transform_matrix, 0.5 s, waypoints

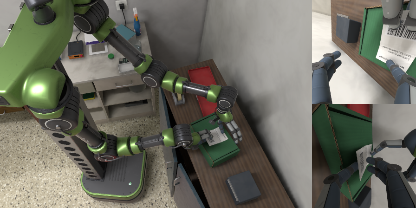R 617 -76 1089, 71 43 -56, 48 29 83, 16, tips 0 -19 146, 12 14 146, -12 14 146. L 722 -64 1111, 37 -54 -76, -44 61 -65, 107, tips 0 62 145, 12 -62 147, -12 -61 147. Base. Camera 452 -615 2307, -7 50 -86, 100 9 -3
right matrix: -0.514 0.475 0.714 0.617 0.858 0.287 0.426 -0.076 -0.003 0.832 -0.555 1.089; gripper: 0.016; thumb: 0.000 -0.019 0.146; index: 0.012 0.014 0.146; middle: -0.012 0.014 0.146
left matrix: -0.816 -0.445 0.370 0.722 -0.579 0.615 -0.536 -0.064 0.011 -0.652 -0.759 1.111; gripper: 0.107; thumb: 0.000 0.062 0.145; index: 0.012 -0.062 0.147; middle: -0.012 -0.061 0.147
base: 0.000 0.000 0.000

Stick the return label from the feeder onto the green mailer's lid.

right matrix: -0.514 0.474 0.715 0.615 0.858 0.287 0.426 -0.079 -0.003 0.832 -0.554 1.087; gripper: 0.013; thumb: 0.000 -0.016 0.145
left matrix: -0.816 -0.442 0.372 0.721 -0.578 0.607 -0.546 -0.064 0.015 -0.661 -0.750 1.105; gripper: 0.117; thumb: 0.000 0.072 0.143; index: 0.012 -0.062 0.146; middle: -0.012 -0.062 0.146
